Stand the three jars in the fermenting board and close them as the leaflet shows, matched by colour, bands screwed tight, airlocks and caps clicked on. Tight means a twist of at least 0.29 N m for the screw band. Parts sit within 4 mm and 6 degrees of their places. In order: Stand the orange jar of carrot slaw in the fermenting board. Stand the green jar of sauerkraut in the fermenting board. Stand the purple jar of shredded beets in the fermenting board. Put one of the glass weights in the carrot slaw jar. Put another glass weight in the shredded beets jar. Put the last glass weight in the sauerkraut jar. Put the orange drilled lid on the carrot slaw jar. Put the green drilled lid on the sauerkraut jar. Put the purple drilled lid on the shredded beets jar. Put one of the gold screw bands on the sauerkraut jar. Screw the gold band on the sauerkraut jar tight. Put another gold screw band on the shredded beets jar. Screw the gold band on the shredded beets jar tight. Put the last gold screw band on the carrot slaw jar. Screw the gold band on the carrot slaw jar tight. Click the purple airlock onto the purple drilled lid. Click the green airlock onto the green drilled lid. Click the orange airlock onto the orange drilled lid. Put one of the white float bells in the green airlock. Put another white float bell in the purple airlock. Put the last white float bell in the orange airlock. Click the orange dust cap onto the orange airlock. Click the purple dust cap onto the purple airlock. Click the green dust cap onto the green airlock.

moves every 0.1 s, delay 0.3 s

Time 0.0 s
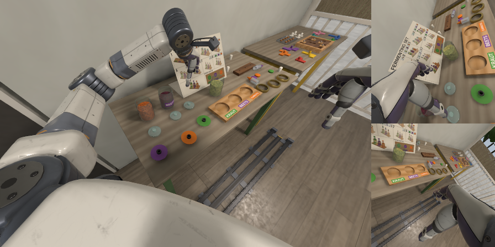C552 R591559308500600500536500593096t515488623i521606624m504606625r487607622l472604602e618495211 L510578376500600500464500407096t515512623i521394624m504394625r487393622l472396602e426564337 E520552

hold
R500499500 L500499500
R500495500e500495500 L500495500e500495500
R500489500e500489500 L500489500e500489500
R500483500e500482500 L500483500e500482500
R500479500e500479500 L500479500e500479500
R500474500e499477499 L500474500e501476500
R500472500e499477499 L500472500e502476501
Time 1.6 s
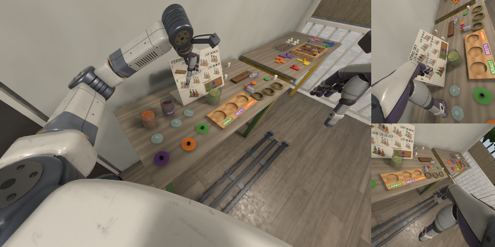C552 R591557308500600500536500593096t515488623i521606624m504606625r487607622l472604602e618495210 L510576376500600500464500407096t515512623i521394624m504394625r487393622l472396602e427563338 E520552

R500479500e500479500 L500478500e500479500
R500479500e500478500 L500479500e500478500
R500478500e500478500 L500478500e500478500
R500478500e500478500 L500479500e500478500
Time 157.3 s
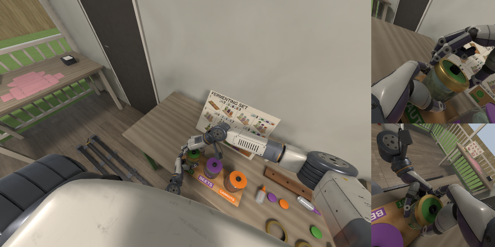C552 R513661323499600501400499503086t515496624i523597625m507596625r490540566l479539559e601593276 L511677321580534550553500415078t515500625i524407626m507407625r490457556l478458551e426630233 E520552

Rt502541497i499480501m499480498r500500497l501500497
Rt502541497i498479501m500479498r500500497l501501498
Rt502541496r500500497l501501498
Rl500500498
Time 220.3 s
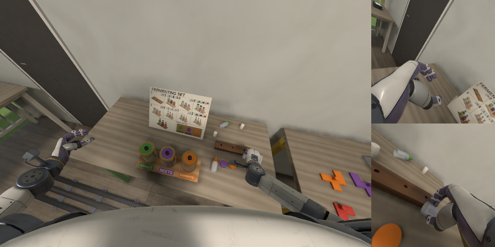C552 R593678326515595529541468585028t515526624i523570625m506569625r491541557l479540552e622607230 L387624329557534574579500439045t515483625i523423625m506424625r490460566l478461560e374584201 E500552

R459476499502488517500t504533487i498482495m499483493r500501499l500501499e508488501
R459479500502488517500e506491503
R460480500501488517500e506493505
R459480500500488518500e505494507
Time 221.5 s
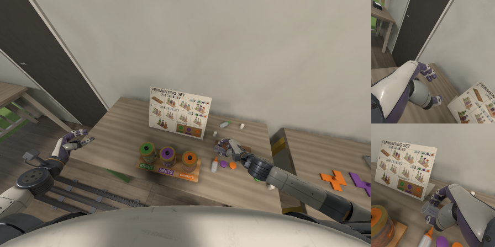C552 R544652325442579520514485598029t515526624i523570625m506569625r490543556l478541551e629598239 L387624330557534575579500439045t515483625i523423625m506424625r490460566l478461560e374584201 E500552

R459482502495486516500
R459482502495486516500
R460483502495487516500
R460483501495487515500
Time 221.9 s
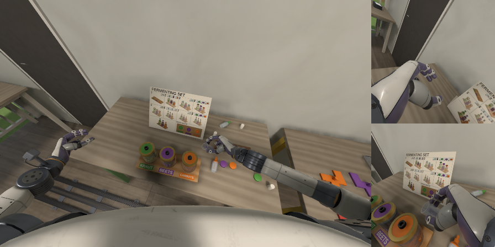C552 R527644325424565504498491600029t515526624i523570625m506569625r490543556l478541551e628597251 L387624330557534575579500439045t515483625i523423625m506424625r490460566l478461560e374584201 E500552

R459483501494486515500
R460483502494486514500
R459484502493487514500
R459486502493487514500e470484551
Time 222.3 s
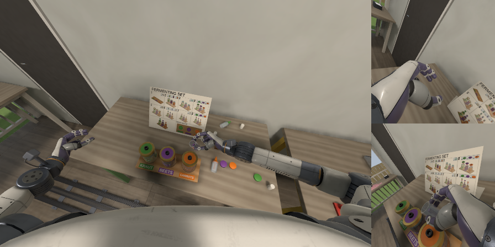C552 R508636325412544483479496598029t515526624i523570625m506569625r490543556l478541551e624593270 L387624330557534575579500439045t515483625i523423625m506424625r490460566l478461560e374584201 E500552

R458488501492486514500t502532487e465487548
R459494500492486513500
R459503500492486513500
R467513501494489510500
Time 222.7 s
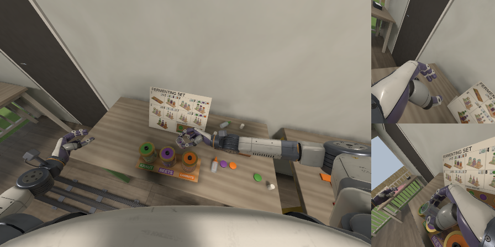C552 R492629325410524463462499592029t515526624i523570625m506569625r490543556l478541551e613586291 L387624330557534575579500439045t515483625i523423625m506424625r490460566l478461560e374584201 E500552

R480523501497494506500
R493523500499498502500
R499514498
hold
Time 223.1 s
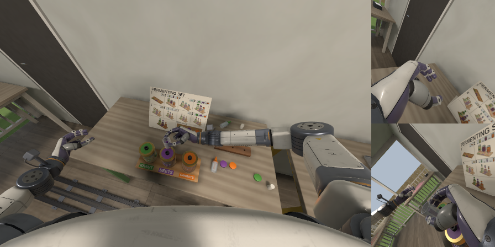C552 R480631325414508449449500586029t513526624i523570625m506570625r490543556l478541551e597588302 L387624329557534575579500439045t515483625i523423625m506424625r490460566l478461560e375584201 E500552

hold
hold
hold
hold
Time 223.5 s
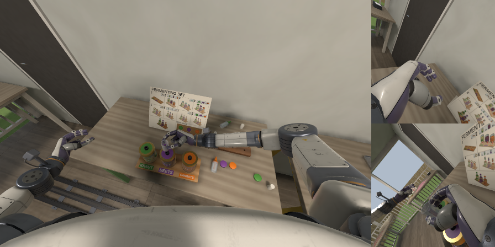C552 R479636325415507448448500585029t513526624i523570625m506570625r490543556l478541551e595591302 L387624330557534574579500439045t515483625i523423625m506424625r490460566l478461560e374584201 E500552

R501501501499500500500
R501502501498500500500
R500504500498500500500
R499505500
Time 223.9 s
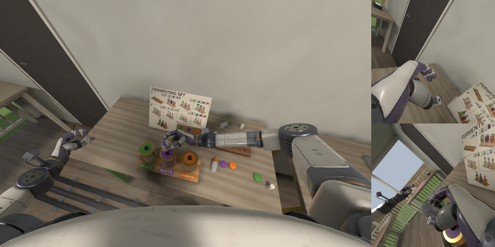C552 R479636325415507448448500585029t513526624i523570625m506570625r490543556l478541551e595591302 L387624330557534574579500439045t515483625i523423625m506424625r490460566l478461560e375584201 E500552

R500506500
R500506500
R500506500
R500505500
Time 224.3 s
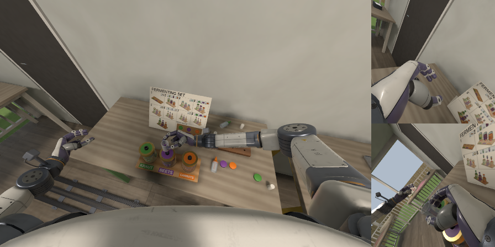C552 R479638325415506448448502585029t513526624i523570625m506570625r490543556l478541551e594591302 L387624330557534575579500439045t515483625i523423625m506424625r490460566l478461560e375584201 E500552

hold
hold
hold
R500504500
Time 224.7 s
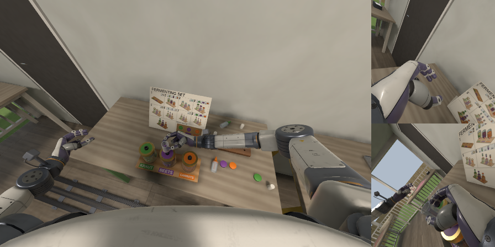C552 R479640325415506448448502585029t513526624i523570625m506570625r490543556l478541551e593592302 L387624330557534574579500439045t515483625i523423625m506424625r490460566l478461560e374584201 E500552

R500509500
R500511500
R500510500
R500512500
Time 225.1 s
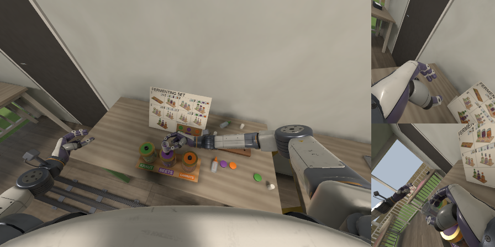C552 R479641325415506448448502585029t513526624i523570625m506569625r490543556l478541551e593593302 L387624330557534574579500439045t515483625i523423625m506424625r490460566l478461560e374584201 E500552

R500514500
R501513500
Rt502533487
R501505499
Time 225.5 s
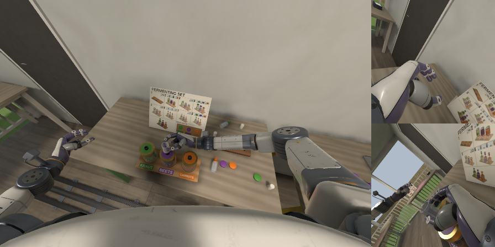C552 R479643326415505448448501585029t517526624i523570625m506569625r490543556l478541551e591595302 L387624330557534575579500439045t515483625i523423625m506424625r490460566l478461560e374584202 E500552

R500499499
R500496500
R500494500
hold
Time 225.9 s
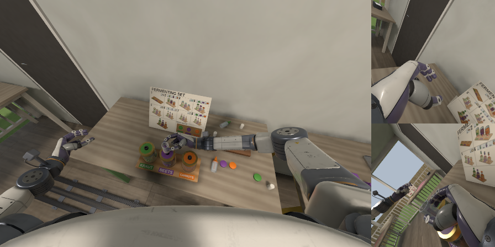C552 R479643325415506448448501586028t517526624i523570625m506569625r490543556l478541551e592595301 L387624330557534575579500439045t515483625i523423625m506424625r490460566l478461560e374584201 E500552

hold
hold
R500499500t503517495i500491498m500491497
R500500500t501500500i501500500m500499500
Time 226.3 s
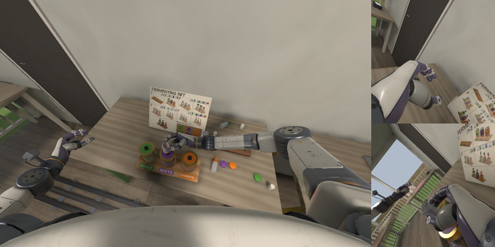C552 R479642325415507448448502585028t515526624i522570625m505569625r490543556l478541551e593594301 L387624329557534574579500439045t515483625i523423625m506424625r490460566l478461560e374584201 E500552

Rt500498500i500502500m500502500
Rt500497500i499505500m500504500
Rt500489500i499511500m500511500r500499502l500499501
Rt501488500i501509500m501510500r500500504l501497503
R500502500t501492500i501504500m501505500r500499503l501498505
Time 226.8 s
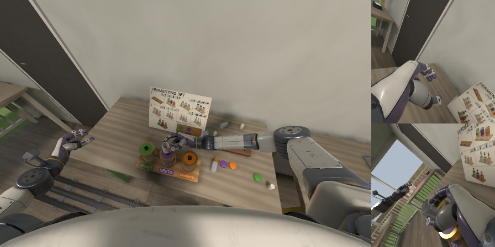C552 R479642325415506448448502585034t514523624i523572625m505572625r490543556l478541551e592594302 L387624330557534574579500439045t515483625i523423625m506424625r490460566l478461560e374584201 E500552

R501502501t500498500i501500500r500498506
R508500505501501496500t500501500r500498505
R518499512503502492500r500499505l500500502
R530497520505503487500r500500502
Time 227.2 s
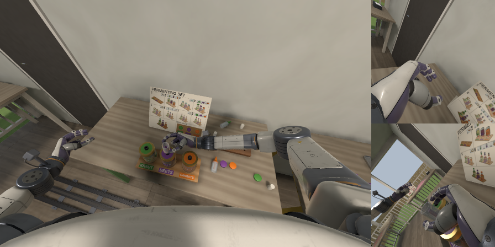C552 R479642325415506448448502585052t515513624i523580626m506580625r490541560l479539555e592594301 L387624330557534574579500439045t515483625i523423625m506424625r490460566l478461560e375584201 E500552

R538497525506504484500r500500502l500500502
R542496529508505482500
R543497530509505481500l500500502
R543497531510505481500
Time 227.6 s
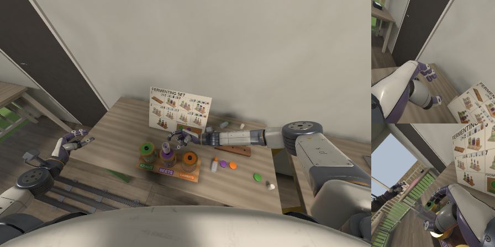C552 R489642332415522452452505588051t515514624i523579626m506580625r490540565l479539557e600585302 L387624330557534574579500439045t515483625i523423625m506424625r490460566l478461560e375584201 E500552

R542497530510504482500
R543497530511504482500
R542496530511503482500
R542497529512503482500
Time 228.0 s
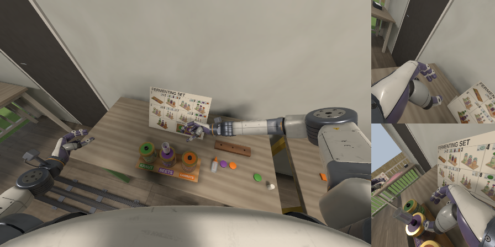C552 R509642346422552464460504592051t515514624i523579626m506580625r490540566l478539559e608570302 L387624330557534575579500439045t515483625i523423625m506424625r490460566l478461560e375584201 E500552

R542497530513503482500
R541498528513503483500
R540497529513502484500
R541498529514502484500
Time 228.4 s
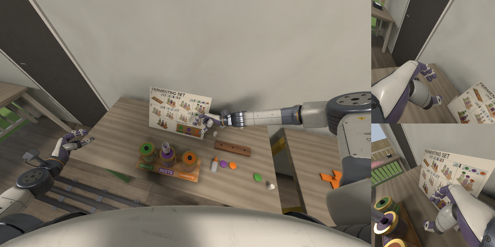C552 R524642356434571476464499593051t515514624i523579626m506580625r490540566l478539559e611558302 L387624330557534575579500439045t515483625i523423625m506424625r490460566l478461560e375584201 E500552

R541498529514501484500
R541498528515501484500
R540498528515500484500
R540501528515500485500
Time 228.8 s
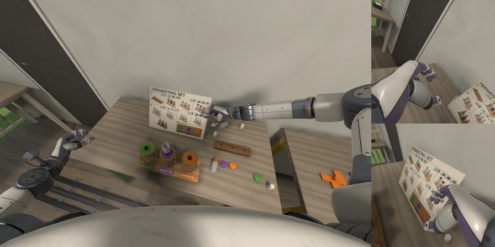C552 R543641370454589494465488593051t515514624i523579626m506580625r490540566l478539559e613551300 L387624330557534574579500439045t515483625i523423625m506424625r490460566l478461560e374584201 E500552

R540503528515500485500
R540510527516500485500
R539517528516499486500
R535532524514498488500
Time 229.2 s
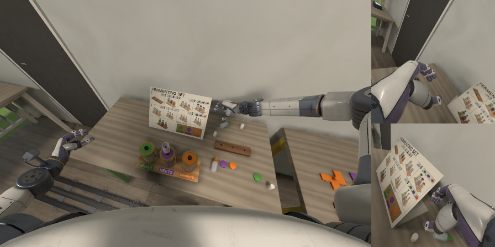C552 R558642380471595511462478590051t515514624i523579626m506580625r490540566l478539559e616552298 L387624330557534574579500439045t515483625i523423625m506424625r490460566l478461560e375584201 E500552

R528543520512498490500
R519554512508499493500
R510557506
R503551501
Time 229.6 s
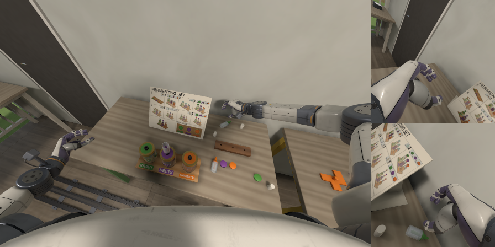C552 R573653390487595528455469584051t515514624i523579626m506580625r490540566l478539559e617569295 L387624330557534574579500439045t515483625i523423625m506424625r490460566l478461560e374584201 E500552

R499541499
R498523500
hold
R500500500
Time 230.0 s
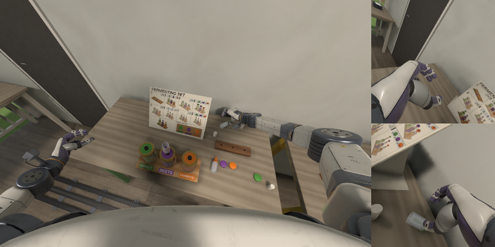C552 R576672392490594531454468583051t515514624i523579626m506580625r490540566l478539559e610588292 L387624329557534574579500439045t515483625i523423625m506424625r490460566l478461560e374584201 E500552

hold
hold
R499508500
R498516500
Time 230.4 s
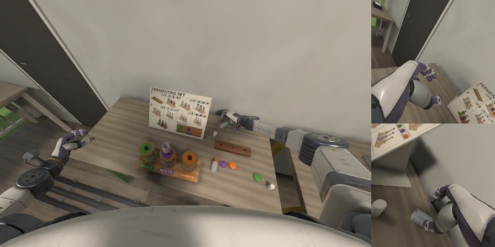C552 R575675392490594532454467583051t515514624i523579626m506580625r490540566l478539559e608591292 L387624330557534574579500439045t515483625i523423625m506424625r490460566l478461560e374584201 E500552

R497523500500500499500
R498524500
R499522500
R500517500
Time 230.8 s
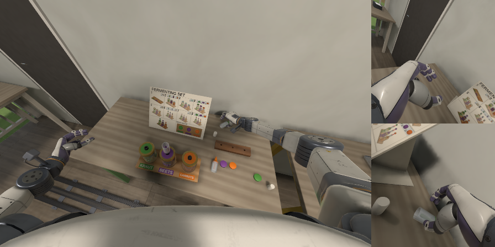C552 R575681392490594532454468583051t515514624i523579626m506580625r490540566l478539559e605595292 L387624330557534575579500439045t515483625i523423625m506424625r490460566l478461560e374584201 E500552

R500510500
hold
hold
R500501500
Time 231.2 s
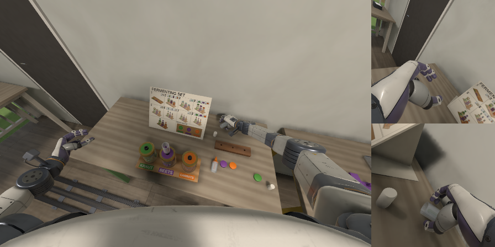C552 R575687392491594532454468583051t515514624i523579626m506580625r490540566l478539559e599600293 L387624330557534574579500439045t515483625i523423625m506424625r490460566l478461560e374584201 E500552

hold
Rt500512500i500488500m500488500
hold
Rt500511500i500487500m500488500
Rt500501500i500497500m500498500
Rt501512497i499493498m500494498r500500499l501500499
